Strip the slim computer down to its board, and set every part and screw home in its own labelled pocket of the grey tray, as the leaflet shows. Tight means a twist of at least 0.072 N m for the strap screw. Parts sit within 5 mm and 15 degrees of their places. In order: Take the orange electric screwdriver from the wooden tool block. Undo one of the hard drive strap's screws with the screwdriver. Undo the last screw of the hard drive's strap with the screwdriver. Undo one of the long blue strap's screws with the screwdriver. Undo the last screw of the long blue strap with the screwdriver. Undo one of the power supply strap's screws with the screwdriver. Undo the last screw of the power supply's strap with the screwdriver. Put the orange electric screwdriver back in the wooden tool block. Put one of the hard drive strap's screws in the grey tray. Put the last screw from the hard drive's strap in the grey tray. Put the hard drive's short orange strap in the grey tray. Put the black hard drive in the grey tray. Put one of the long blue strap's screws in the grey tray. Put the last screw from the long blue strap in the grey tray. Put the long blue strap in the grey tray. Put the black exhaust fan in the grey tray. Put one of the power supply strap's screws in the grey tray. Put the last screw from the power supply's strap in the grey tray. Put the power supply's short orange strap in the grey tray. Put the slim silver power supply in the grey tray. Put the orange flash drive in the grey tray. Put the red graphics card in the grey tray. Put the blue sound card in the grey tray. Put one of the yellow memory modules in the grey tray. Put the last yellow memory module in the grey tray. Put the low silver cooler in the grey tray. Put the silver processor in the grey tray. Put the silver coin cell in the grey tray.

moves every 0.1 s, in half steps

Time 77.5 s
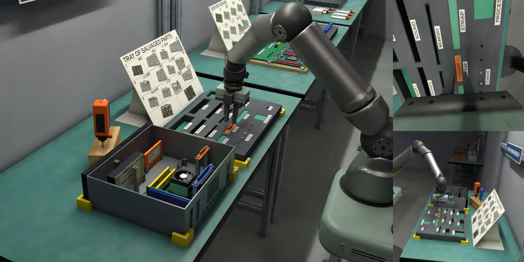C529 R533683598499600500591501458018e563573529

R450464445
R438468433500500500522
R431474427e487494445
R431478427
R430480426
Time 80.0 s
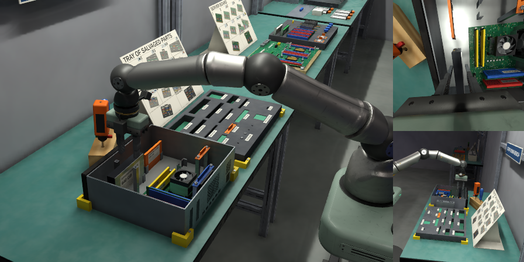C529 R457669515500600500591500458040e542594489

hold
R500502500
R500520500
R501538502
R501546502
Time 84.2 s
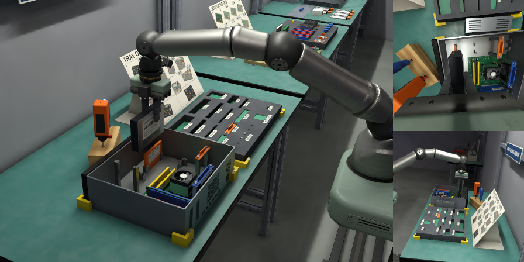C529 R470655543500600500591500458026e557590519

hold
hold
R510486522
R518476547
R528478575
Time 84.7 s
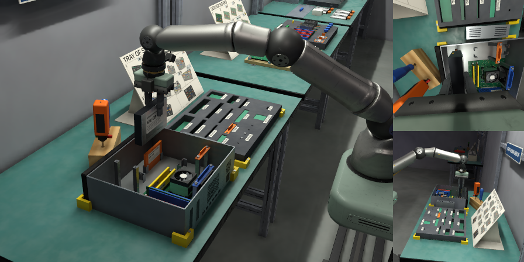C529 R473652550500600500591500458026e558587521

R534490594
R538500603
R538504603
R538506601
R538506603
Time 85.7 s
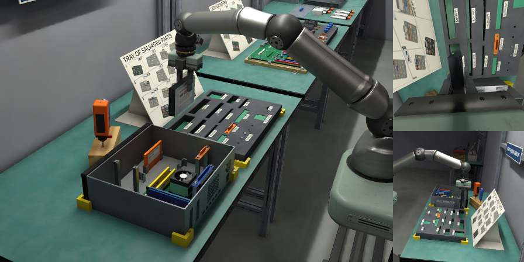C529 R494657607500600500591500458026e563585549

R538512601
R538512601
R538514603
R538520601
R536524598
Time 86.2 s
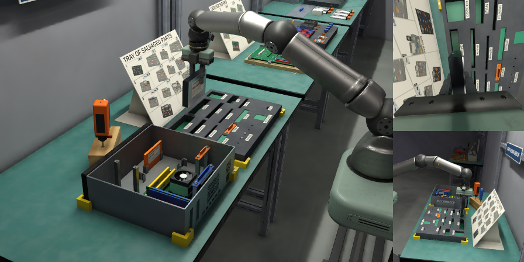C529 R503661633500600500591500458026e564595567

R534530588
R527536571
R516540541
R507540517
R501522502
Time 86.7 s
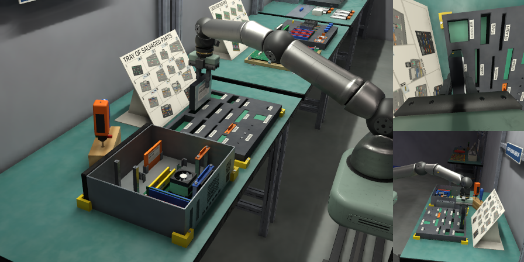C529 R509672649500600500591500458026e566606579

R500506500
hold
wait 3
R498496496
hold
hold
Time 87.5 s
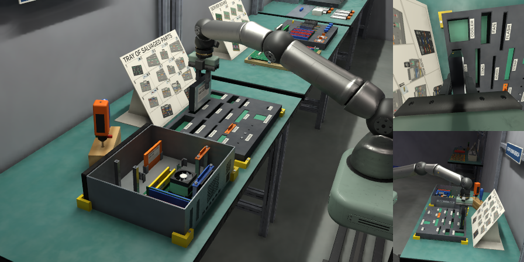C529 R509672648500600500591500458026e566606579

hold
R502504499
R500510500
R500512500
R500514500
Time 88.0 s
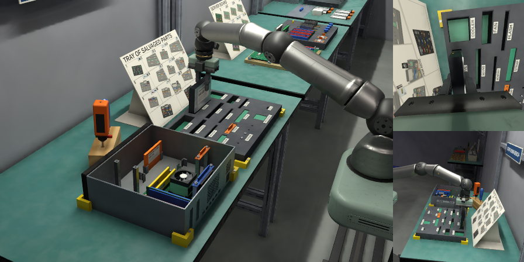C529 R509675649500600500591500458026e566607579

R500520500
R500526500
R502528499
R501524497500500500500
R499514498
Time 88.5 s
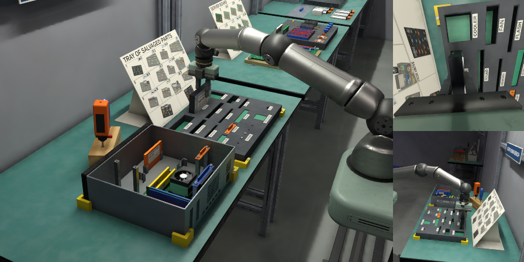C529 R509682649500600500591500458026e565609579

hold
R500500500500500500500
hold
R500502500500500500514
hold
hold
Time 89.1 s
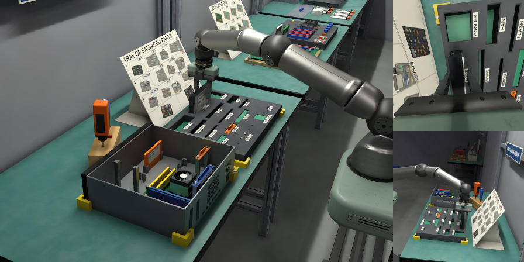C529 R509683648500600500591500458040e565609579

hold
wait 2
R500472500
R500444500
R501438497
R501448487
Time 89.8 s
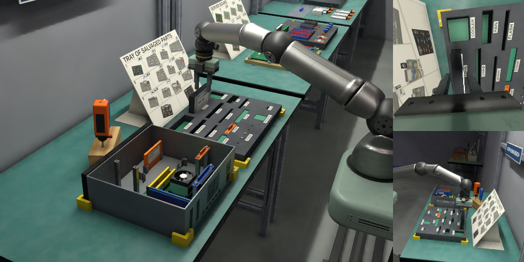C529 R509673648500600500591500458040e566606579

R499460459
R499472428500500500480
R498484405e490428413
R498488394
R496492391
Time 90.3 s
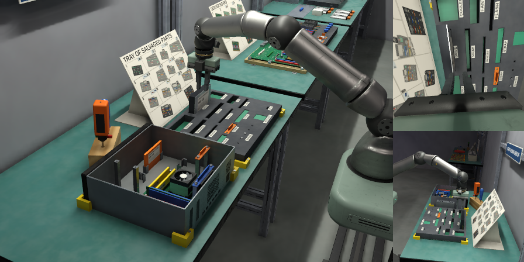C529 R508667628500600500591500458020e565588560

R499494392
R498496390
R498496390
R498498390
R498498390
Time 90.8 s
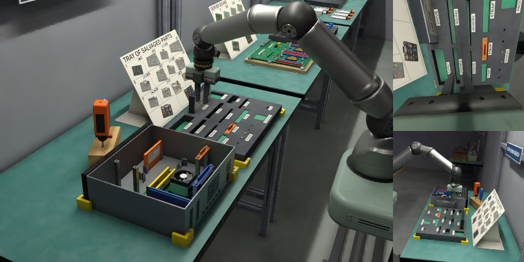C529 R508666597500600500591500458020e569574539

R498498390
R498498390
R498498390
R496498391e519482439
R498498390
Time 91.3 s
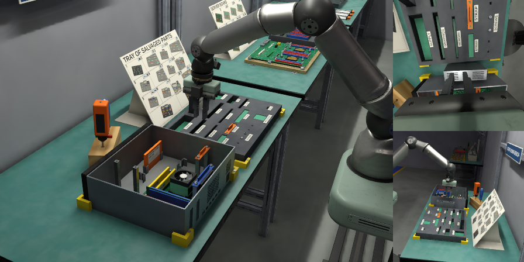C529 R507665567500600500591500458020e575567522

R498498390
R499498392
R496500391
R498500390
R498498390
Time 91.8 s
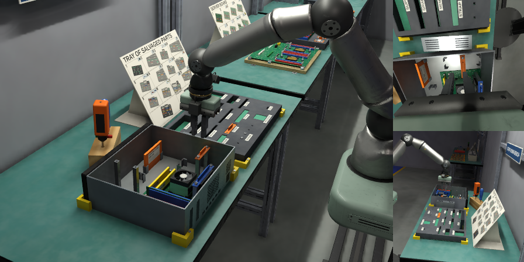C529 R507665536500600500591500458020e582564508

R498500390
R498502390
R498502390
R497504392
R497508403
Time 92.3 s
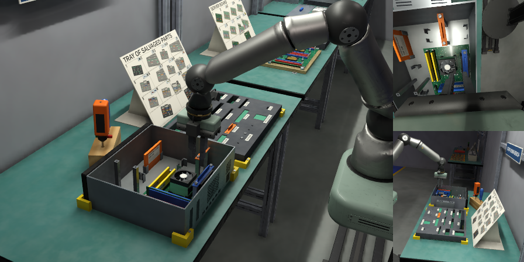C529 R506665506500600500591500458020e586565496

R499514422
R499522452e497516473
R500528480
R500520496
R500506500
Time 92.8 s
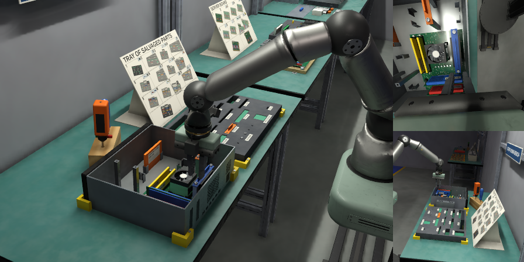C529 R506670494500600500591500458020e585568490

hold
hold
R500514500
R501528502
R499534503
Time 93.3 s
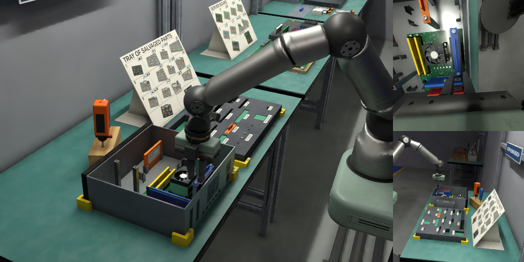C529 R506675494500600500591500458020e584569490

R499528503
R501516502
hold
hold
R499500498498500501480
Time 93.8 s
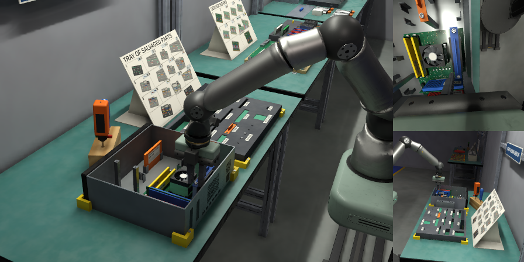C529 R506677495500600500591500458019e582571490

hold
hold
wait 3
R502482504
R504466509
R514466531
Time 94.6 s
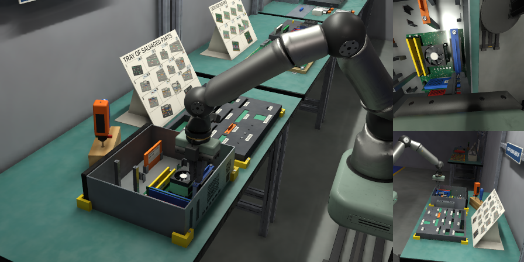C529 R506674495500600499591500458008e584569491

R525474557
R534482579
R541490594
R544496601
R545498603
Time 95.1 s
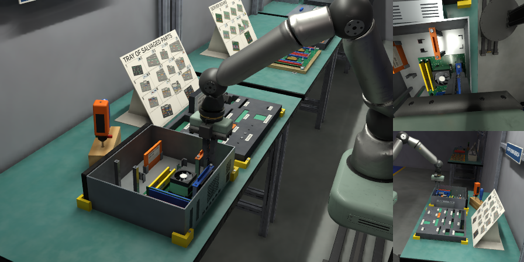C529 R516670517500600499591500458008e589561502

R544502601
R543504599
R543504599
R546504600e504490535
R544504601
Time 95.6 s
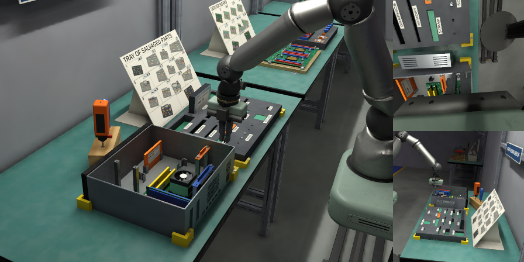C529 R528670545500600499591500458008e592556513

R543504599
R544506601
R544506601
R546510600
R545514598
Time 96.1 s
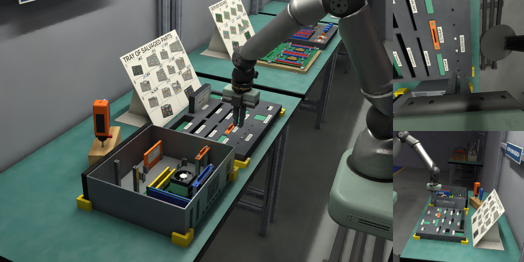C529 R540672573500600499591500458008e591556526

R542518597
R542524595
R536534583
R527542562
R516548537
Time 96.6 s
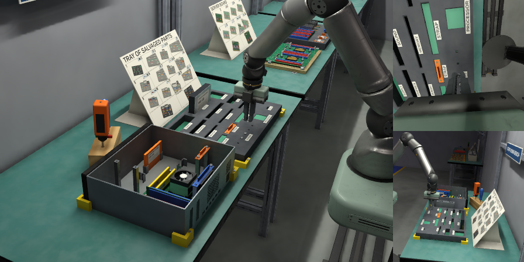C529 R550680596500600499591500458008e585561540

R507548517
R502530504
hold
hold
hold
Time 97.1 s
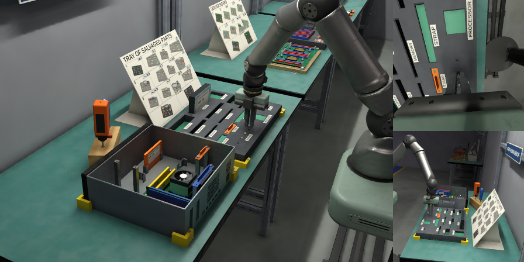C529 R551687598500600499591500458008e582564543

R500504500
R500510500
R501516502
R501516502
hold
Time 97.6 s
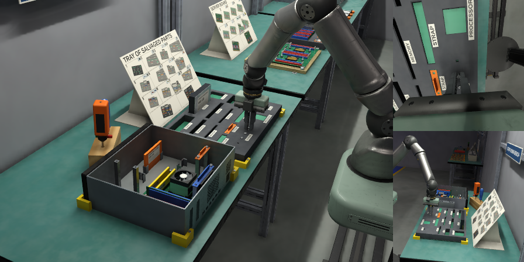C529 R552690599500600499591500458008e580565544

hold
hold
R500500500500500500513
hold
hold
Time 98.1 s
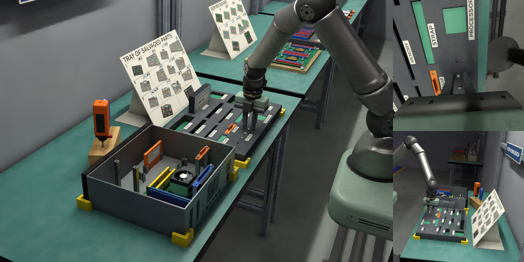C529 R552690599500600500591500458021e580565545

hold
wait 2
R498480496
R494460487
R486454463
R473460438
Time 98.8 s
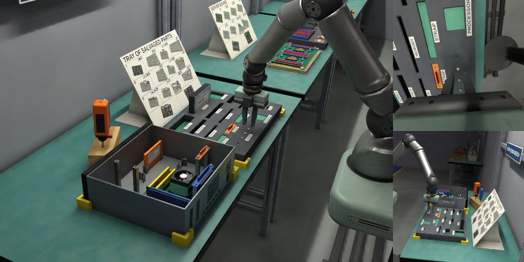C529 R550683595500600499591500458021e584561540

R465464419e519480439
R461468410
R458470405
R458472403
R458476403
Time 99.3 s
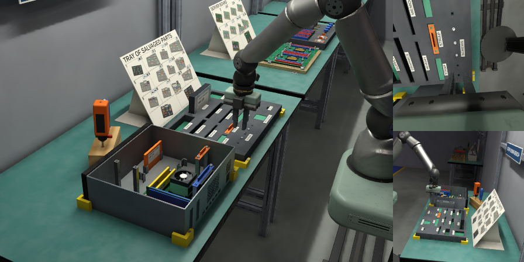C529 R539674570500600500591500458021e590556524

R455478402
R458480403
R458480403
R457480401
R457482401
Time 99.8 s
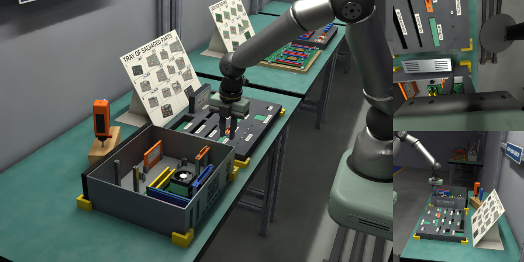C529 R528668543500600500591500458021e593556512

R457484401
R458490405500500500500e493514455
R464498417
R472506436
R484518463
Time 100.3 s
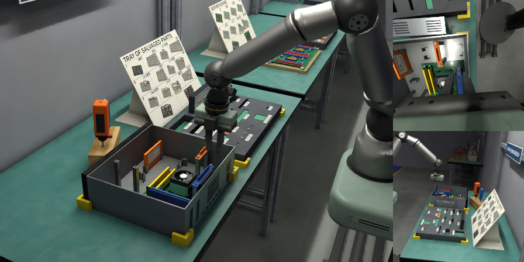C529 R517667519500600500591500458021e591559502

R493528483
R498520496
hold
R501500502
hold
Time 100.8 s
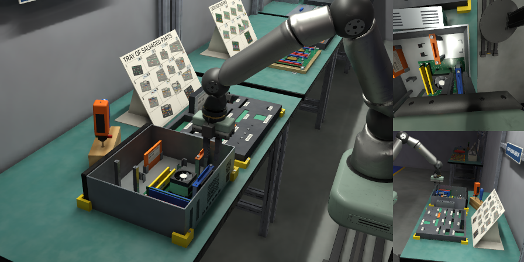C529 R516670517500600500591500458021e589561500

hold
hold
R500514500
R499528498
R497532499
R498528501
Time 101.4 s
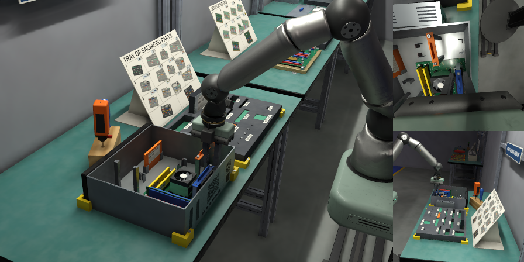C529 R516675517500600500591500458021e587563500

R501516502
hold
hold
R499500498500500500479
hold
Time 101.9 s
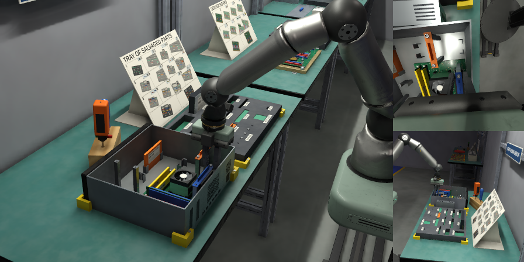C529 R516677517500600500591500458012e586564500

R500500500
hold
hold
hold
R501484502
R503468507
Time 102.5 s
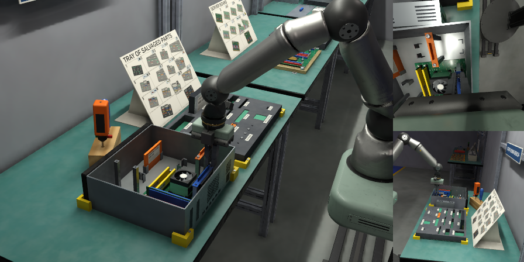C529 R516675518500600500591500458008e586563500

R512468528
R522476551
R533486575
R541492589
R544498596
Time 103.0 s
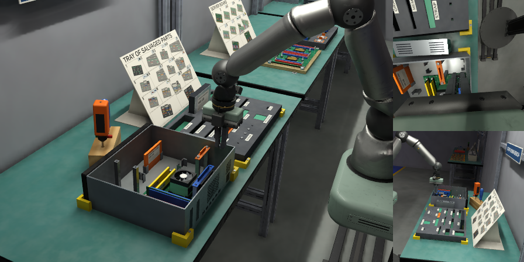C529 R524670536500600500591500458008e591558508

R543502599
R542506597
R542508597
R542508597
R542508597e494502535
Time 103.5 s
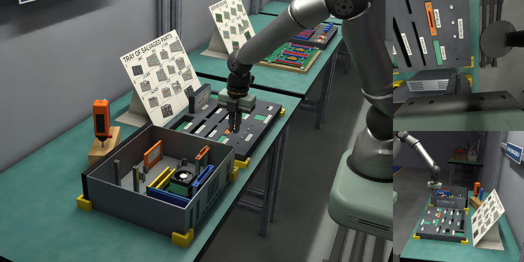C529 R536672563500600499591500458008e592555520

R543508595e490504537
R543510595e488506542
R542512597
R542514597
R542518595
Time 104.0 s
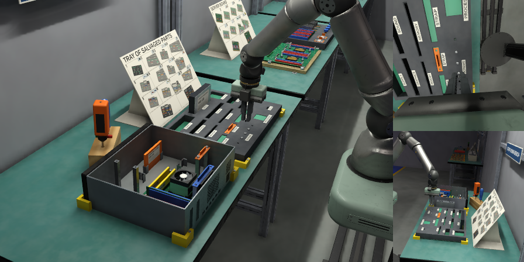C529 R548675590500600499591500458008e589557532

R542524591
R535530581
R528534564
R516540537
R506540515
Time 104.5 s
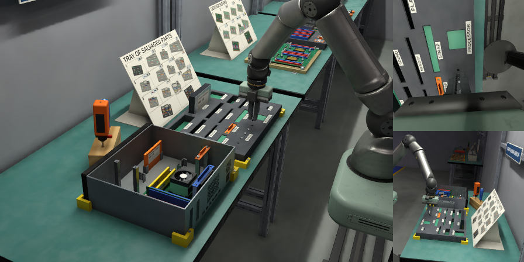C529 R555685606500600500591500458008e583563546

R502526504
hold
hold
hold
R501506502
R501512502
